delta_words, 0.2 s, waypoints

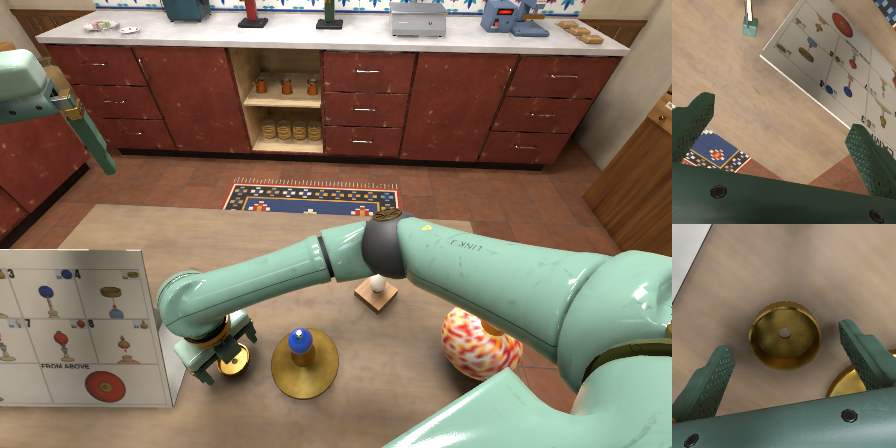R -198 585 200, 0 100 0, 64 0 77, 88. L -333 217 275, 1 100 0, -90 1 -44, 110. Base. Camera 618, 0 73 68, 100 0 0

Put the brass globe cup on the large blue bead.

R right 1 down 18 tipaway 0 L right 0 B500500500
